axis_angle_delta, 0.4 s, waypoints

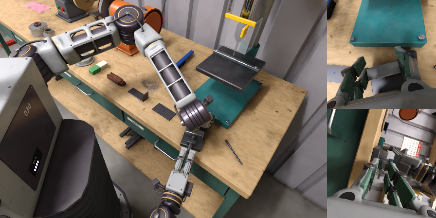R 543 28 35, 44 90 0, 0 0 100, 24. L 617 184 49, 29 57 -77, 90 -44 1, 70. Camera 411 -343 698, 8 67 -74, 100 -9 2

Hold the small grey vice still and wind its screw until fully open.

right position: -0.7 -1.6 0.0; rotation: 0.43 0.90 0.00 28.4
left position: 0.0 0.0 0.0; rotation: 0.74 0.55 0.37 0.4; gripper: 6.0
